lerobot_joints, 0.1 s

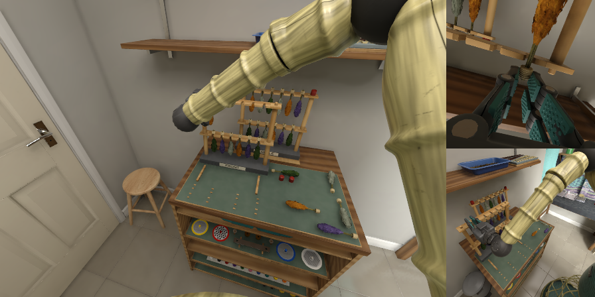R joints 135 -6 52 101 -141 -78 129, 817 229 400, 100 -2 0, 2 100 0, 16. Torso joints 644. Camera 135 19 647, 78 17 -60, 21 -98 0
{"j1.pos": 134.8, "j2.pos": -6.3, "j3.pos": 52.3, "j4.pos": 101.2, "j5.pos": -140.5, "j6.pos": -77.9, "j7.pos": 129.1, "grip.pos": 14, "t1.pos": 644.2}

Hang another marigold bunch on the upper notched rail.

{"j1.pos": 134.0, "j2.pos": -6.3, "j3.pos": 51.5, "j4.pos": 99.1, "j5.pos": -141.2, "j6.pos": -76.2, "j7.pos": 128.6, "grip.pos": 12, "t1.pos": 644.2}
